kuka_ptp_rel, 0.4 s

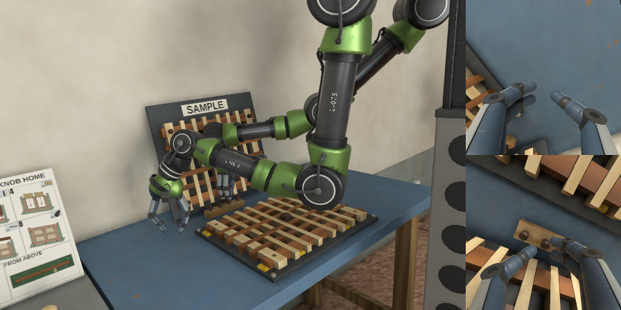R joints -39 40 45 -39 -97 -75, 585 99 58, 0 0 -100, -39 92 0, 20, tips 0 -19 145, 12 18 146, -12 18 146. L joints 21 1 109 -18 -74 -153, 484 410 89, 0 0 -100, 67 74 0, 21, tips 0 20 145, 12 -19 147, -12 -19 146. Torso joints 645. Base. Camera -251 863 494, 70 -67 -25, -70 -70 -8

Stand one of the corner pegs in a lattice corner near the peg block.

R: PTP_REL {A1 -0.05, A2 0.84, A3 -3.40, A4 0.15, A5 1.80, A6 1.66}
R: GRIP(6.5)
R: SET_thumb({thumb_x 0.0, thumb_y 4.2, thumb_z 0.0})
R: SET_index({index_x 0.0, index_y -4.4, index_z 0.1})
R: SET_middle({middle_x 0.0, middle_y -4.0, middle_z 0.0})
L: GRIP(21.3)
